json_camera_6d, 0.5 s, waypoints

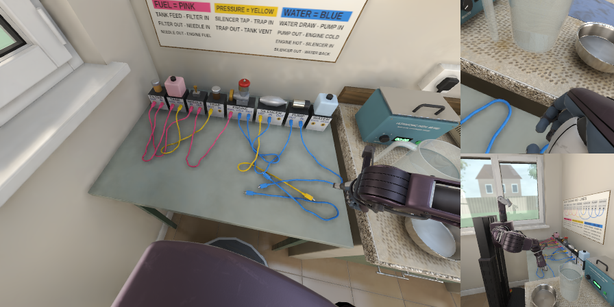R 322 104 485, -24 10 97, 90 40 18, 7, tips 14 25 90, 15 54 92, 5 36 62, -9 34 56, -18 33 50. Base. Head 23 56. Camera 532, 0 -56 -83
{"arm": {"position": [0.322, 0.104, 0.485], "rotation": [0.370, -0.909, 0.190, 0.898, 0.403, 0.179], "gripper": 0.007, "thumb": [0.014, 0.025, 0.090], "index": [0.015, 0.054, 0.092], "middle": [0.005, 0.036, 0.062], "ring": [-0.009, 0.034, 0.056], "little": [-0.018, 0.033, 0.050]}, "base": [0.000, 0.000, 0.000], "head": [0.399, 0.980]}

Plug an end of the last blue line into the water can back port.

{"arm": {"position": [0.207, 0.079, 0.512], "rotation": [-0.265, -0.919, 0.293, 0.940, -0.179, 0.290], "gripper": 0.008, "thumb": [0.014, 0.025, 0.090], "index": [0.014, 0.054, 0.092], "middle": [0.005, 0.037, 0.062], "ring": [-0.009, 0.035, 0.054], "little": [-0.018, 0.033, 0.050]}, "base": [0.000, 0.000, -0.001], "head": [0.399, 0.980]}
